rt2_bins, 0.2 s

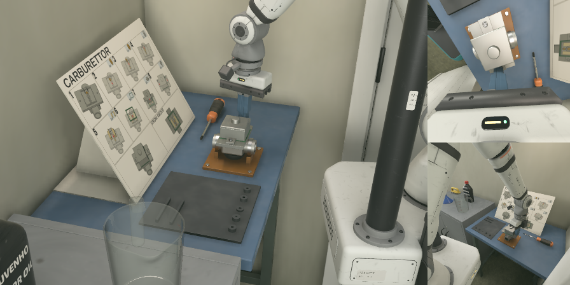R 313 387 85, 1 1 -100, 46 89 2, 0. Base. Camera -892 428 699, 87 2 -49, 3 -100 2

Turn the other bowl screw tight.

0 128 128 131 128 128 124 255 128 128 128
